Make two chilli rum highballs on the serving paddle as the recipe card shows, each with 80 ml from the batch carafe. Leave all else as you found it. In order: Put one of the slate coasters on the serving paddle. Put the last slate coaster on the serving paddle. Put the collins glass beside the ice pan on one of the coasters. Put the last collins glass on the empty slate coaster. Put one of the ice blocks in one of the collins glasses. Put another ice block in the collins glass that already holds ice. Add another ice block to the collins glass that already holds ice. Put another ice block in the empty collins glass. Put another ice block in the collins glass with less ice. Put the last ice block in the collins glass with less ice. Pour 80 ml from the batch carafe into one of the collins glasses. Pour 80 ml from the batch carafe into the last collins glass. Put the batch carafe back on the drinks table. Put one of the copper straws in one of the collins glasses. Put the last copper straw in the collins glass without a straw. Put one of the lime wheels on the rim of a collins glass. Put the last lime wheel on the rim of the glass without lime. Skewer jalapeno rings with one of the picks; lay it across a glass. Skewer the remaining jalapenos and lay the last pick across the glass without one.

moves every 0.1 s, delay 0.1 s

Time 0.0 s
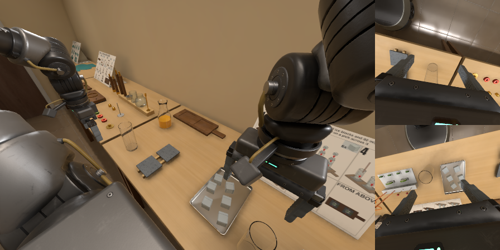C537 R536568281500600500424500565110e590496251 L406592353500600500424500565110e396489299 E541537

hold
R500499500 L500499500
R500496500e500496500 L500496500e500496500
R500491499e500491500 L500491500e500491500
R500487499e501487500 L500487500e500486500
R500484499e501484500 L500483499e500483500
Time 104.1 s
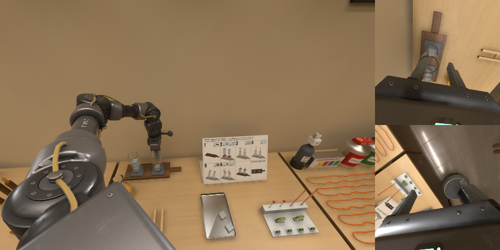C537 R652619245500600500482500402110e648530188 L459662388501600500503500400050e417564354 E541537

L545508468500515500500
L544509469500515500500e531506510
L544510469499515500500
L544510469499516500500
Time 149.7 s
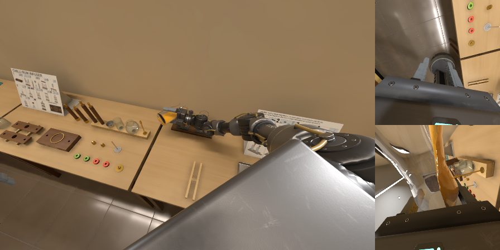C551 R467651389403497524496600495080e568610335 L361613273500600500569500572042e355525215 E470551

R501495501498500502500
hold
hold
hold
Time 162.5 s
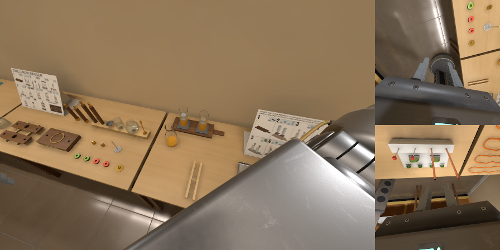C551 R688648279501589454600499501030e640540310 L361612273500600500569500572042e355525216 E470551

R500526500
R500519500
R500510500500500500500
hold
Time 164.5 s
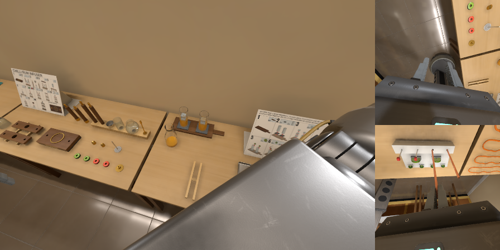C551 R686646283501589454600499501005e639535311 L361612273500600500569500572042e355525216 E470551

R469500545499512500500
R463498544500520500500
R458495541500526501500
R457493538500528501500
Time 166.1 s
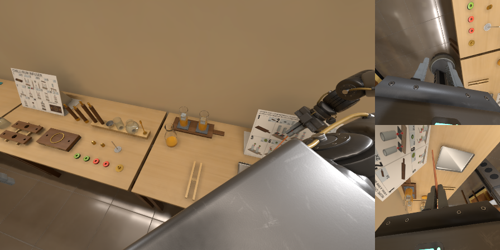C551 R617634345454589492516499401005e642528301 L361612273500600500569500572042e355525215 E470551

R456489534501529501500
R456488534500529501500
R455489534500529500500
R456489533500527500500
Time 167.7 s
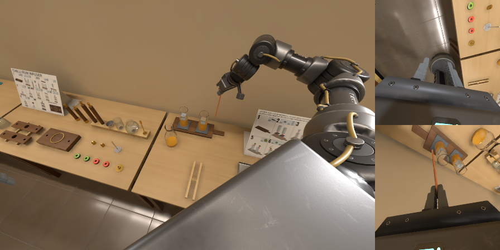C551 R540616397475588540414499448005e610559341 L361612273500600500569500572042e355525215 E470551

R451492527e451485527
R451493527e448489524
R451495526e448495520
R454498523
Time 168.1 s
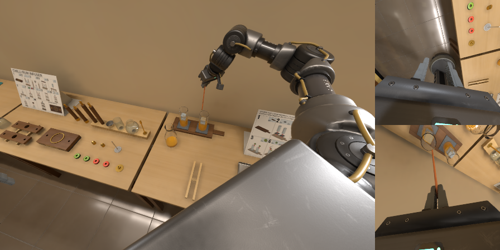C551 R520613408475588540414499448005e590554353 L361612273500600500569500572042e355525216 E470551

R458502519
R465506515
R472508511
R481507507
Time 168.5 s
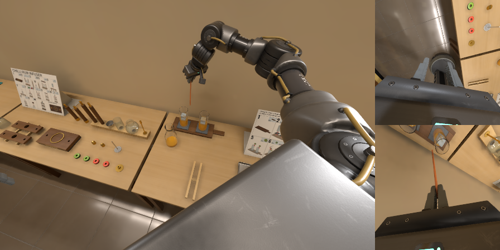C551 R502613416475588540414499448005e571553357 L361612273500600500569500572042e355525215 E470551

R489505504
R495503502
hold
hold
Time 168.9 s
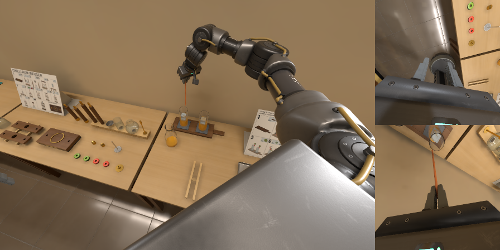C551 R496615418475588540414500448005e564554358 L361612273500600500569500572042e355525215 E470551

hold
hold
hold
hold
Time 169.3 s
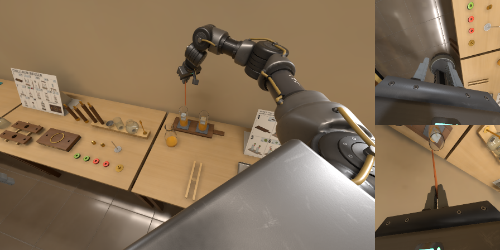C551 R496615418475588540414499448005e564554358 L361612273500600500569500572042e355525216 E470551

R499510499500500499500
R498520498499500498500
R498528498
R499530499
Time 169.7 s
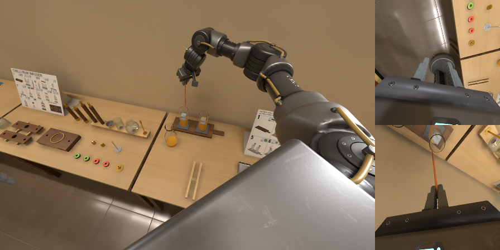C551 R495619418476589540414500448005e563556358 L361612273500600500569500572042e355525216 E470551

R501531500
R501531500
R501535500
R500537500
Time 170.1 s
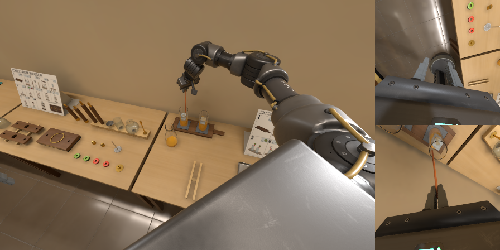C551 R495632418477589539414500448005e562563357 L361612273500600500569500572042e355525215 E470551

R500537500e495517497
R500534500
R500527500
R500520499
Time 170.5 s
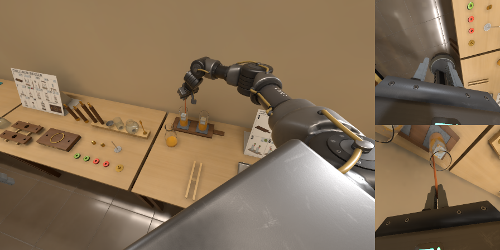C551 R495647418477589539414500448005e560571356 L361612273500600500569500572042e355525215 E470551

R501515499
R500511500
R500506500
hold
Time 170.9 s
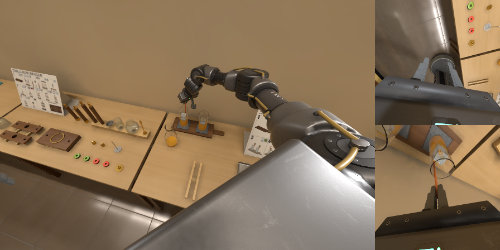C551 R495654418477589539415500448005e559575355 L361612273500600500569500572042e355525216 E470551

hold
R501500500500500500519
hold
hold
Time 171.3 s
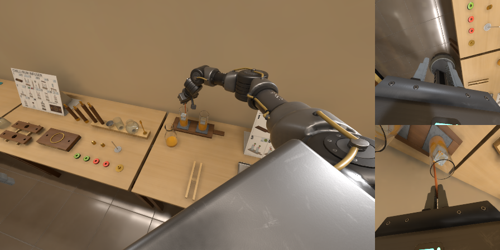C551 R495655418477589539414501448005e559575355 L361612273500600500569500572042e355525216 E470551

hold
R500497500
R500484500
R500471500500500500506
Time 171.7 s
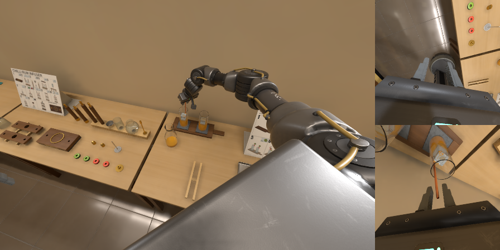C551 R495655418477589539415501448024e559575355 L361612273500600500569500572042e355525216 E470551

R502464499
R506466496
R519475491500501500500e525485501
R531486485499502500500
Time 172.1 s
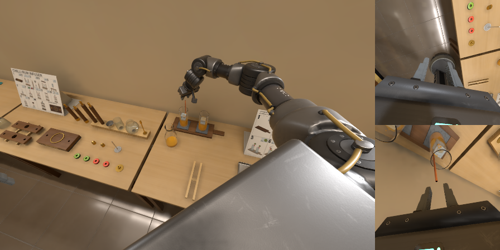C551 R497642417477589539414501448030e563569356 L361612273500600500569500572042e355525216 E470551

R543493479499502500500
R547494476499502500500
R551495473499503500500
R549496472498504500500
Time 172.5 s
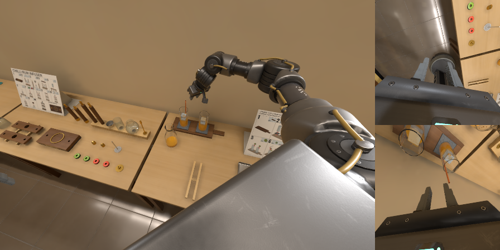C551 R512637410478589540413501451030e581566354 L361612273500600500569500572042e355525215 E470551

R549498471498505500500
R548498470498506500500e544489480
R549499469498506500500
R548499470497506500500
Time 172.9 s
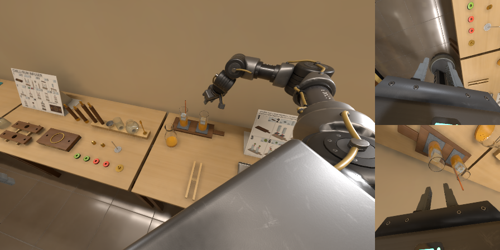C551 R533636398481590540410500457030e601563346 L361612273500600500569500572042e355525216 E470551

R548500469497506500500
R547499469498506500500
R547500468498506500500
R547500468498506500500
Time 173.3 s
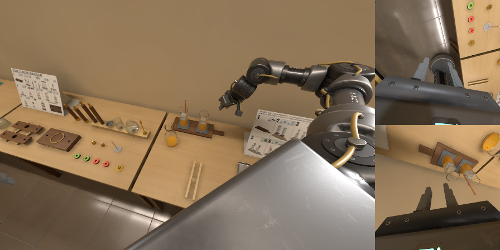C551 R552635386484591539406499465030e618559335 L361612273500600500569500572042e355525215 E470551

R546500468498506500500
R547500468498506500500
R546500469499506500500
R546500468499506500500
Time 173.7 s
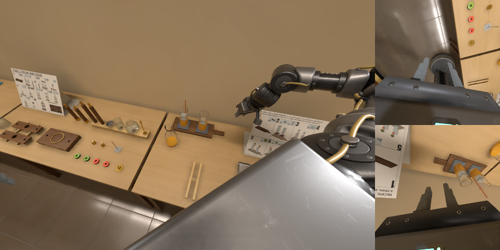C551 R572635373488592538404498473030e633551321 L361612273500600500569500572042e355525216 E470551

R546501467499507500500
R546501467498506500500e520477457
R546501467498506500500e517478456
R545501468499506500500e514478456
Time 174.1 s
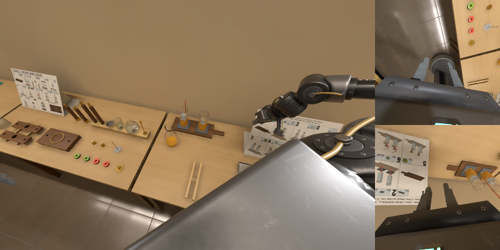C551 R592635360492592537402498482030e643541303 L361612273500600500569500572042e355525216 E470551

R547501467499506499500e511478457
R546501467499506500500
R545501467499507500500
R545502466499506500500
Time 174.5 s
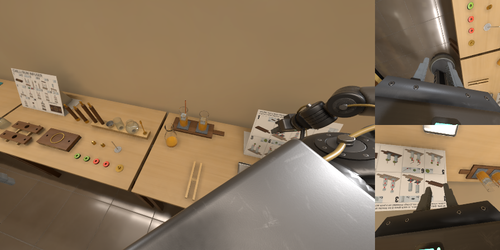C551 R611636347495593537400498491030e648532285 L361613273500600500569500572042e355526216 E470551

R545502467499506499500
R546502467499506499500e501491461
R545502467499507500500e500493461
R545503467500507500500e498493466
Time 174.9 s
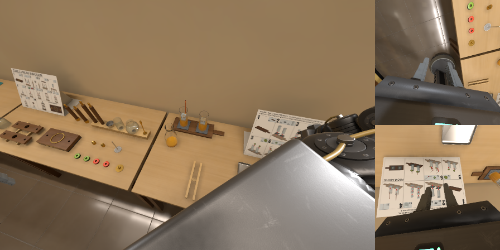C551 R630637333499593535400499500030e649526269 L361613273500600500569500572042e355526216 E470551

R546503466500506499500e497493469
R545502466499506499500e497496472
R545502467499506500500
R545503467500506500500
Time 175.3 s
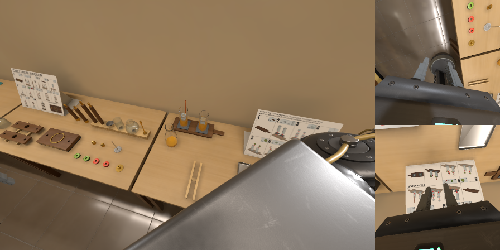C551 R647638321502594535400499508030e648523256 L361612273500600500569500572042e355525216 E470551

R545504467500507499500
R545504466499507499500
R545504466499506500500
R545505466500505500500
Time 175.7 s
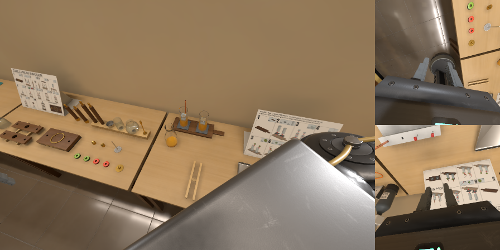C551 R668640306506594534402500519030e647525247 L361613273500600500569500572042e355526216 E470551

R544506467500504499500
R544506467
R541506469
R537507472500501500500
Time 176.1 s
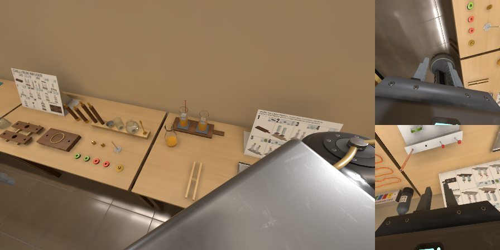C551 R687642293508594533403500524030e647529242 L361613273500600500569500572042e355526216 E470551

R529508478
R523509483
R515508489
R510506493
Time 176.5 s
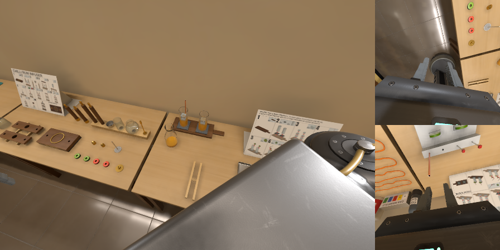C551 R700645283508594534403499525030e648537241 L361612273500600500569500572042e355526216 E470551

hold
hold
hold
hold
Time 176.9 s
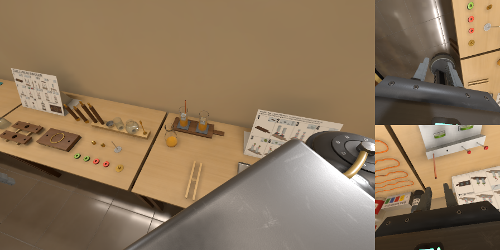C551 R703647281508594533403500525030e649539241 L361613273500600500569500572042e355525216 E470551

R501500499
hold
R500500500
hold
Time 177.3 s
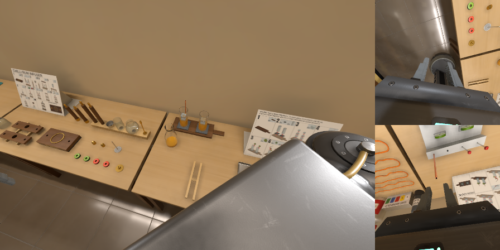C551 R703647281508594533403500525030e649539241 L361613273500600500569500572042e355525216 E470551

R500501500
R500509499
R499519499
R499526499
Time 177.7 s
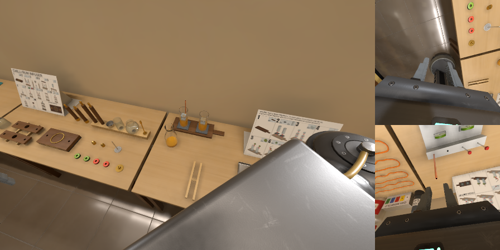C551 R703647281508594533403500525030e649541242 L361613273500600500569500572042e355525216 E470551

R500528500e501528499
R500525500e499526499
R499520500e498524497
R500510499
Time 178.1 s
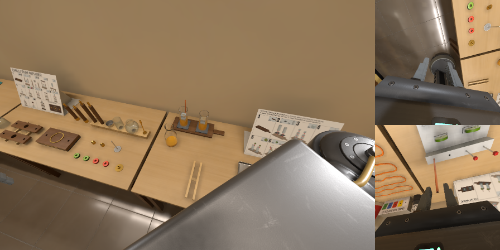C551 R702658281508594534403500525030e649550241 L361611273500600500569500572042e355525215 E470551

hold
hold
R500499500500500500470
hold
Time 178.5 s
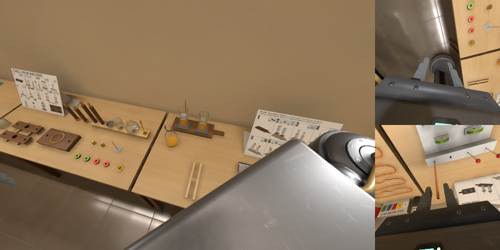C551 R702662281508594533403500525030e649555241 L361613273500600500569500572042e355526216 E470551

R500500500
hold
hold
hold
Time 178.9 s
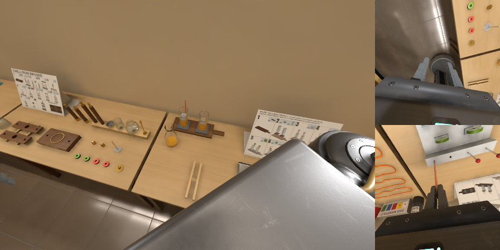C551 R702662281508594534403500525005e649555241 L361613273500600500569500572042e355526216 E470551

hold
hold
R500484500
R500469500
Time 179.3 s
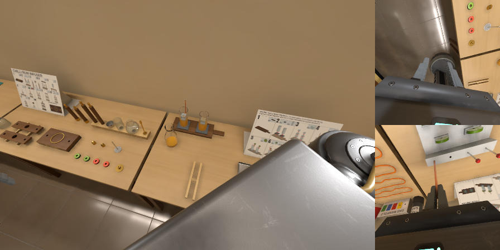C551 R702662281508594534403500525005e649555241 L361613273500600500569500572042e355526216 E470551

R498461502
R494465506
R485476517
R476489529
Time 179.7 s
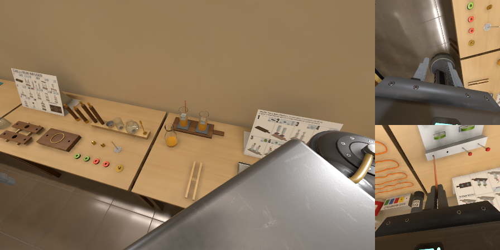C551 R702648282509594533403500525005e648543238 L361613273500600500569500572042e355526216 E470551

R467496538500499500500
R462496539500498500500
R458494538500497500500e501486510
R457492536500497500500
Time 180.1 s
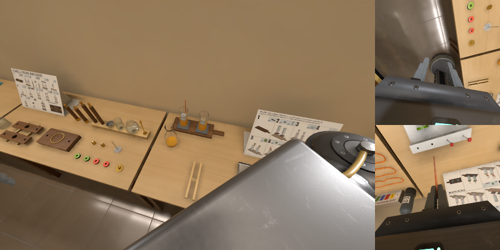C551 R689645295508594533403500524005e648537239 L361613273500600500569500572042e355526216 E470551

R456491535500496500500
R455491535500494501500
R455491535500492501500
R455490534500491501500
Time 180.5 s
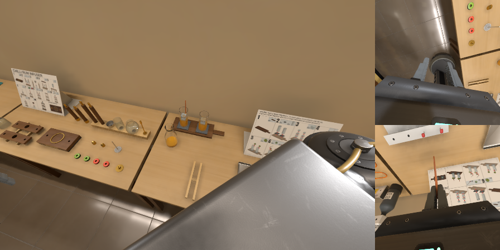C551 R670641310507594534402501518005e649532245 L361613273500600500569500572042e355525216 E470551

R455490534500490500500
R455489534500490500500
R454489534500490500500
R454489533500490501500
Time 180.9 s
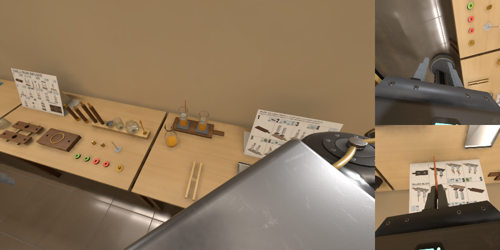C551 R654638322503594534400501506005e649528254 L361612273500600500569500572042e355525216 E470551

R454490533500490501500
R455490533500491500500e501504531
R454489533500490500500
R454489533500490500500
